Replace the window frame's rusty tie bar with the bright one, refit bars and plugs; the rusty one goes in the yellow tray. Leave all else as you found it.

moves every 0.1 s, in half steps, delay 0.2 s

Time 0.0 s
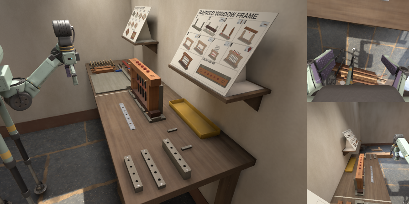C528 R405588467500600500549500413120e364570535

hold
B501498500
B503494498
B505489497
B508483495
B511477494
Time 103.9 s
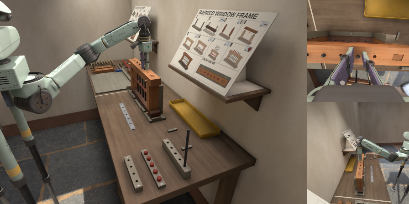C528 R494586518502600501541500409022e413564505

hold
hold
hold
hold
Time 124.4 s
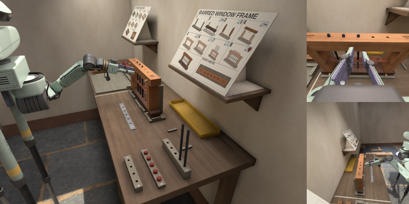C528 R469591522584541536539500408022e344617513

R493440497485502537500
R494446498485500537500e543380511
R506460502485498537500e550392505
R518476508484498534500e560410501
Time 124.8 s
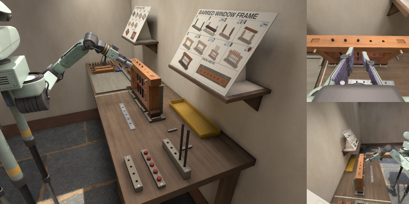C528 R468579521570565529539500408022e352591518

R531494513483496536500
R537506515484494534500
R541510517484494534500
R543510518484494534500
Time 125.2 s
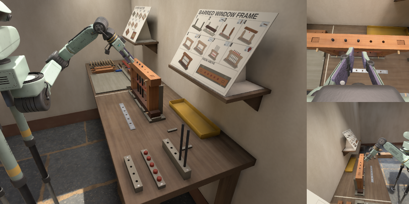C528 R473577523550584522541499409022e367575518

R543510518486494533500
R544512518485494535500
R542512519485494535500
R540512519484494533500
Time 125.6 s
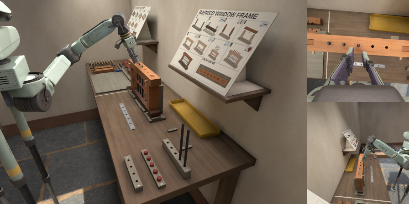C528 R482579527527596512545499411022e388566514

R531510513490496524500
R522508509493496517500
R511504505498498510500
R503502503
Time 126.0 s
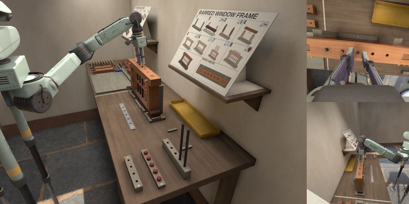C528 R489581529508600503548499412022e407562507

hold
hold
R502510501499500502500
R502518501498500506500e505502498
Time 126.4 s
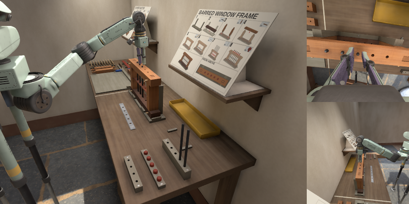C528 R489581530506600504548500412022e408562506

R502524501495500507500
R499520502496500505500
R500514500
hold
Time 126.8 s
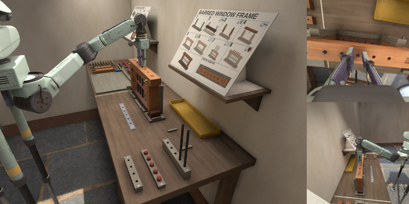C528 R489585530502600501548500412022e410563506

hold
R500500500500500500478
hold
hold
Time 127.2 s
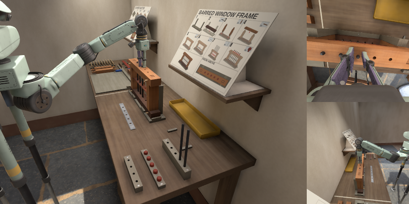C528 R489586530502600501548500412020e410564506

hold
hold
hold
hold
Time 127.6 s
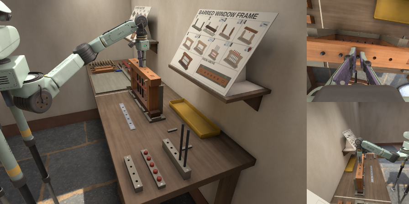C528 R489586530502600501548500412009e410564506

hold
hold
hold
R500496500
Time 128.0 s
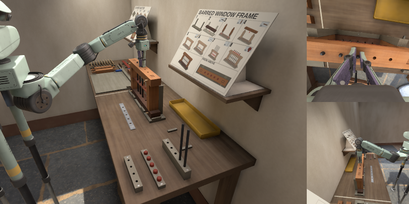C528 R489586530502600501548500412009e410564506

R500492500503500499500
R500484500503500497500
R500476500502500494500
R498464499505500489500
R498454499508500486500
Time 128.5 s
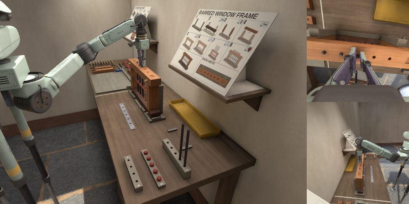C528 R489583530504600502548500412009e409562506

R496442498509500482500
R498434499510500480500e468470498
R498434499511500479500
R496434498513500479500
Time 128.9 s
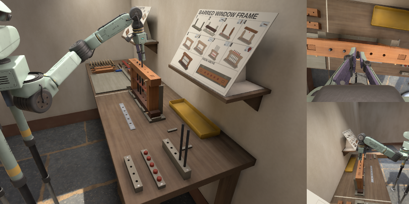C528 R489572530516598508548500412009e404558506

R496428498511500479500
R496422498510500480500
R496418498510500480500e479466487
R498418499512500481500e480464485
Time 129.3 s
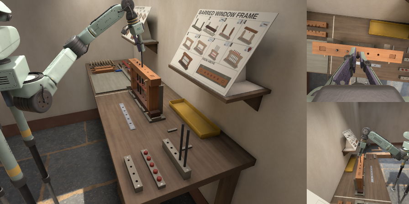C528 R488557529530594516548500412009e398553505

R498416499509500482500e486466481
R498416499509500484500e496466479
R498418499507500488500
R500424496505500493500e528472468
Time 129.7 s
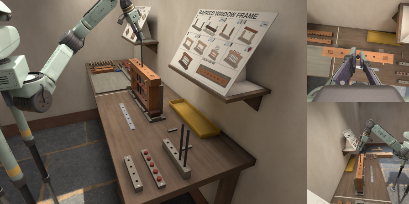C528 R487540529541589522548500412009e396545501

R504444480502500496500e530486474
R508470460501502498500e521496487
R514490430503506499500e505502498
R517498401500508500500e504504502
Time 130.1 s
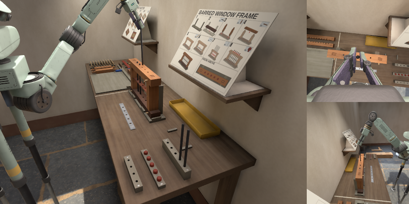C528 R488528525544587523547500412009e401541496

R520502383500510500500e508502497
R521504381499510502500e515498491
R520504383499510502500e521496487
R522502379498510499500
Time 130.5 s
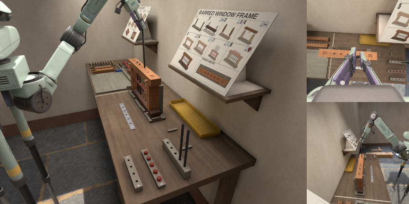C528 R492529504546586522542501409009e402542496

R521502381498510499500
R520504383498510499500
R521510381499510502500
R523518382500508500500
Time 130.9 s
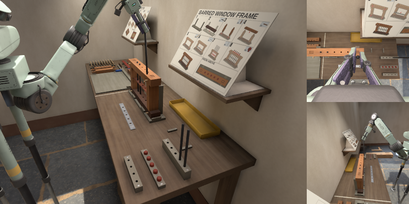C528 R496529479547586518536500407009e409541492

R524530391500506500500
R525546393
R525560402499500502500
R526568407498498499500
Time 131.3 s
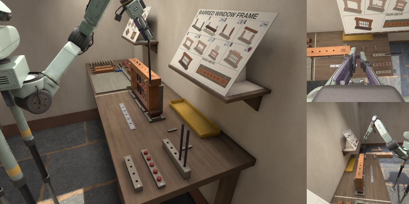C528 R501535456548586516532501405009e418542487

R525572413498496499500e538518481
R526576411e540516476
R526574411499496502500e543514470
R526574411e544516466
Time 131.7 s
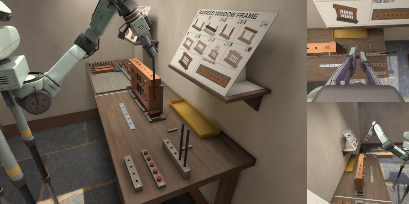C528 R507550437547586517534500406009e426545483

R525574413500498500500e544516462
R524576410500496500500e546518456
R527576409e548518453
R530574413498496499500
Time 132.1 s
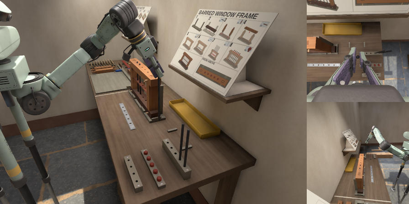C528 R512566419547586519537501407009e436549475

R544572430
R557568446
R559552472500500500500
R550532490
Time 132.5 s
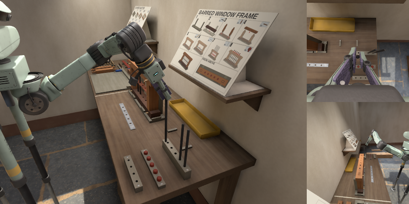C528 R521581403546587519538500408009e446554464

R530514501
hold
hold
hold
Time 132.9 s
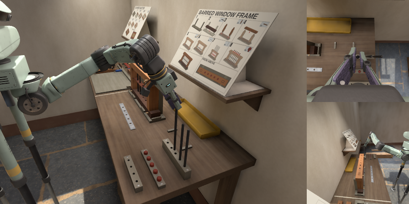C528 R528586402546587519538500408009e449558461

R500498500
R502500496
R502502490e499494491
R503502488
R503500488
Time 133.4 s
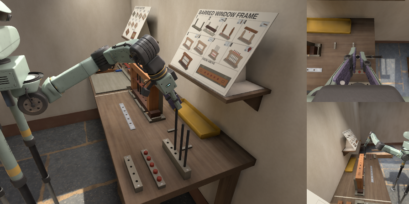C528 R528586401546586519538500408009e449557460

R502502490
R501504492
R500506496
R499506497
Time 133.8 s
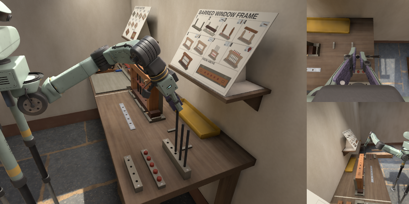C528 R528587399546586519538500408009e449557458

R500510500
R500510500
R499512502
R500508500
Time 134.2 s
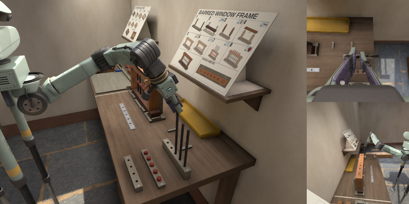C528 R528589399546586519538500408009e450558459

hold
hold
hold
R500510500
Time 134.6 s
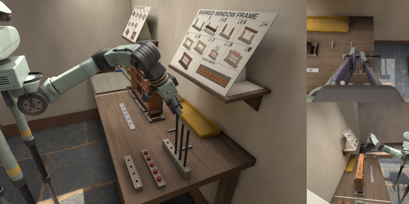C528 R528590399546586519538500408009e450559459

R500522500
R499532502
R499530502
R500522500
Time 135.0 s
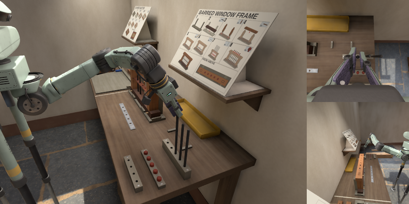C528 R528594399546586519538500408009e451561460

R500516500500500500513
R500508500
hold
hold
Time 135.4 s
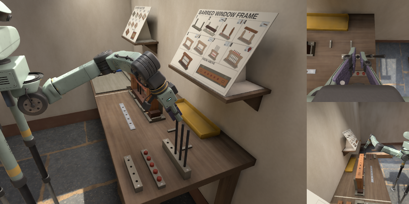C528 R528598399547586519538500408017e451563461

R500496500e496490498
R499480502
R497460507
R487454525499498502500
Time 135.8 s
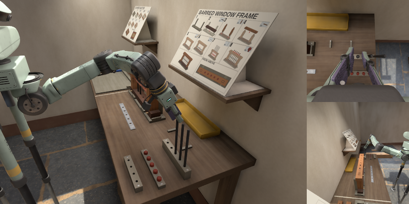C528 R528596399546586519538500408022e450561461

R478458549498496504500
R467464575498494506500e464480556
R460468592498494506500
R455470598498494506500
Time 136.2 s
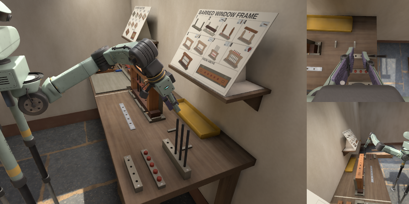C528 R524587408544588519541500409022e446558467

R454470600497494507500
R456470601497494507500e445492564
R455470603497492507500e442492562
R454470602498492506500e441494558
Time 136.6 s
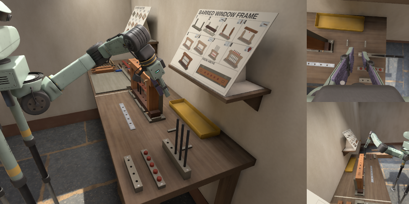C528 R515581429540590519544499410022e435556482

R454472600497494507500e446500553
R459476600499494508500e445502549
R462480603497494507500e447506545
R462486608496494509500e448510543
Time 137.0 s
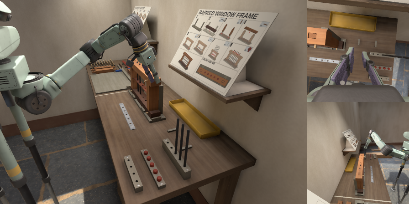C528 R505575449535592519548499412022e423556494

R466492607496494509500e452514538
R470498609495496511500e456514534
R473504608495498511500e459518531
R476510611495498511500e463518528
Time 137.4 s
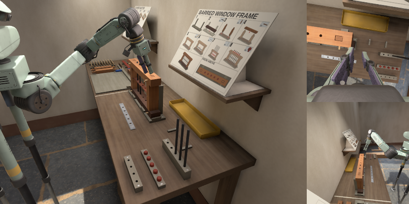C528 R498573472529594517551499414022e413559502

R478512610495498511500e465514522
R478514610494496510500e459494515
R478514610494496510500e460492512
R478512610495498511500e475498509
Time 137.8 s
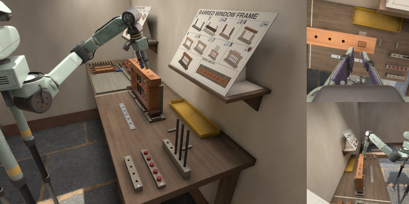C528 R493575494521597513552499415022e405561507

R479512608495500511500e491508507
R479514608495498511500e497508503
R478514610494498510500e504506500
R480512606494498508500e512502496
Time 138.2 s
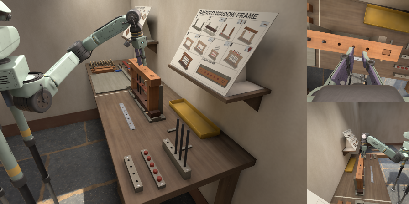C528 R489578518514599508553500415022e402562509

R480512602496498509500e521500491
R483512582499498508500e524498490
R490508556500498506500e520496489
R495502528
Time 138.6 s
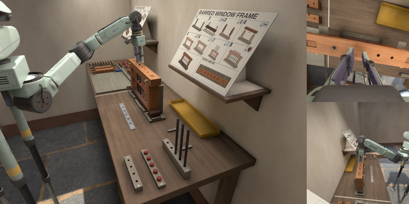C528 R485581538507600504555499416022e405562507

hold
hold
hold
hold
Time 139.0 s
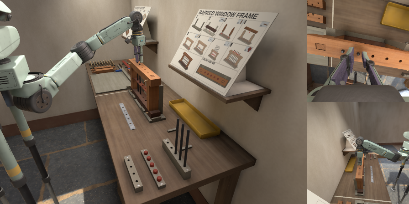C528 R484581541506600504555500416022e407561506

R502508501499500502500
R502518501496500505500
R504524502495500507500
R502522501496500505500
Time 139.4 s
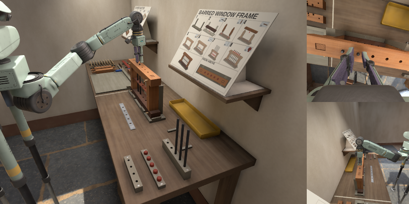C528 R484583542504600503555500416022e408562506

R500514500498500504500
hold
hold
R500500500500500500478
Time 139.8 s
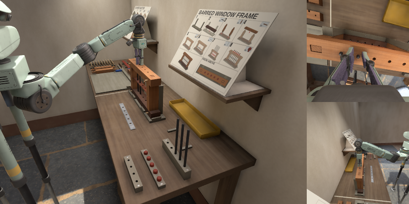C528 R484586542501600501555500416022e410563506

hold
hold
hold
hold
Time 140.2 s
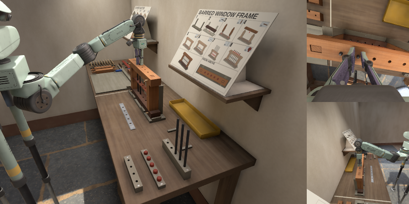C528 R484586542501600501555500416010e410563506

hold
hold
hold
hold
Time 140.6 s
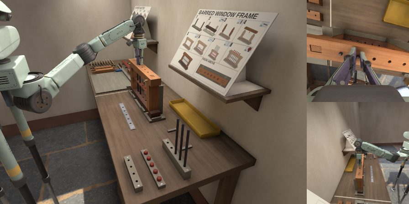C528 R484586542501600501555500416009e410563506

hold
R500496500
R500492500501500498500
R500484500502500496500
R500478500505500493500
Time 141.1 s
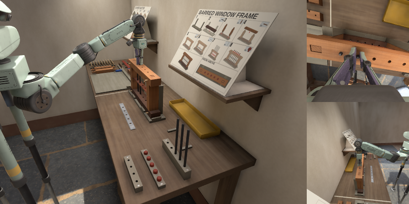C528 R484585542502600501555500416009e410563506

R500466500506500490500
R498454499510500487500
R499442497511500483500
R499438497512500481500
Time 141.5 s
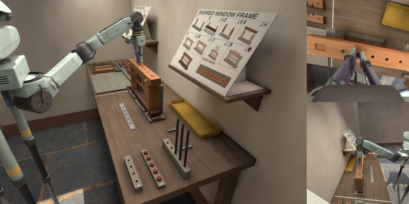C528 R484579542508600506555500416009e406561507

R498436499512500481500e466472499
R496436498512500481500e466474499
R496430498512500481500e469472496
R496426498512500481500e474472494
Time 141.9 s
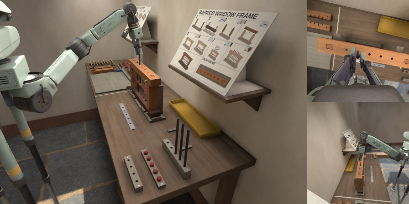C528 R484566541521597514555500416009e399556507

R496420498512500481500e480470490
R498420499512500481500e484470487
R498418499511500483500e488468482
R499418497511500485500e496466479
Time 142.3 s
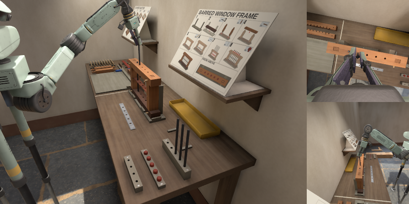C528 R483550541533592522555500416009e395550505

R499418497507500488500e510464472
R499422497506500492500e526468468
R503440488504502495500e532482474
R507460473e528492484
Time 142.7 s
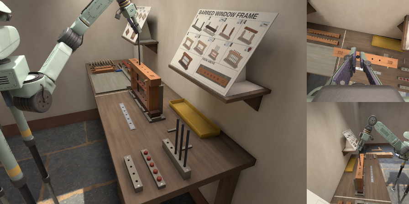C528 R482533540541587527555500416009e397542499

R512482444501504498500
R517496416500508500500
R521502396500510500500
R524502389499512502500
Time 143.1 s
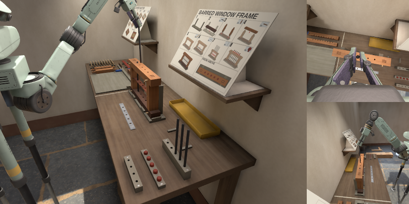C528 R485528530543586527552500415009e400542498

R525502387497512501500e511500494
R525504383498512499500e514496493
R522504384500512500500e517496490
R525502383500512500500e527496483
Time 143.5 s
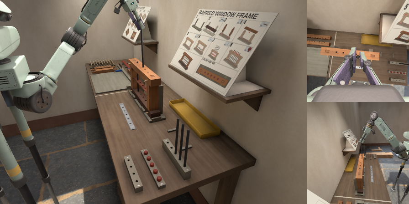C528 R490528507545586523545500411009e402543497

R524502384499512502500e531492478
R524504384497512501500e534492475
R524504384500512500500e537492474
R526510385500510500500
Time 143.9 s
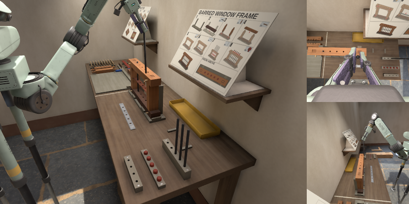C528 R495529483546587519538500407009e408542493

R525522387500508500500
R524536395498506499500
R524554406e534514486
R524568410500500500500e531516489
